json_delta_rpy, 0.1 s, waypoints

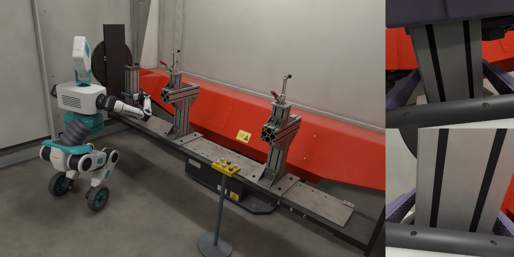R 623 -2 223, 27 96 -1, 96 -27 1, 128. L 631 -63 129, 83 -56 3, -56 -83 1, 128. Base. Camera -1537 -1503 1043, 85 33 -41, 39 -92 7

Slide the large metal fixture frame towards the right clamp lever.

{"right": {"position": {"x": -8.7, "y": 0.6, "z": -0.5}, "rotation": {"roll": 0.2, "pitch": 0.1, "yaw": 4.0}}, "left": {"position": {"x": 3.2, "y": -10.8, "z": -0.6}, "rotation": {"roll": 0.5, "pitch": 0.1, "yaw": -13.1}}, "base": {"forward": 0.1, "left": -0.1, "turn_left": 0.0}}
